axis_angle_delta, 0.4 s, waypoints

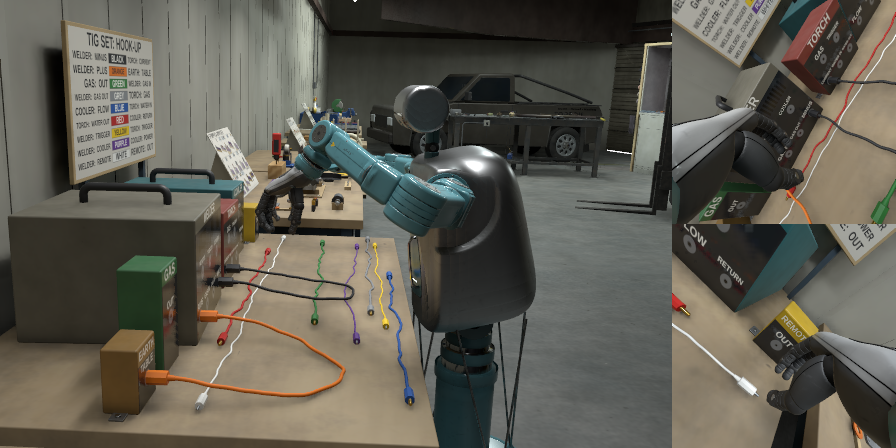R 563 -472 877, 2 -6 -100, 100 -1 2, 27, tips 15 26 124, 23 68 126, 6 68 125. L 486 302 1013, 4 13 -99, -96 27 0, 36, tips 15 -21 125, 24 -72 126, 7 -72 125. Base. Camera 330 1707 1324, 2 -98 -21, -100 -3 3

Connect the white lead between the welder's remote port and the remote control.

right position: 0.0 2.6 -5.4; rotation: -0.41 -0.89 -0.23 0.1; gripper: 2.7; thumb: 0.0 0.0 0.0; index: 0.0 0.0 0.0; middle: 0.0 0.0 0.0
left position: 0.0 0.0 0.0; rotation: 0.10 0.32 -0.94 0.1; gripper: 3.6; thumb: 0.0 0.0 0.0; index: 0.0 0.0 0.0; middle: 0.0 0.0 0.0
